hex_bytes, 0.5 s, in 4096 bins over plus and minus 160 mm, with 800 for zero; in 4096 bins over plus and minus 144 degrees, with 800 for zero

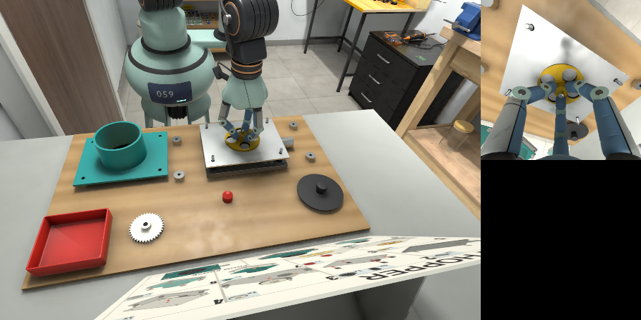R 25 399 487, 1 100 -1, 98 -1 21, 16, tips 0 -16 147, 14 8 146, -14 8 146. Base. Camera 470, 3 71 71, 100 -5 0

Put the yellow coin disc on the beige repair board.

7FC7FD6BC800800800FDA800800800800800800800800800800800800
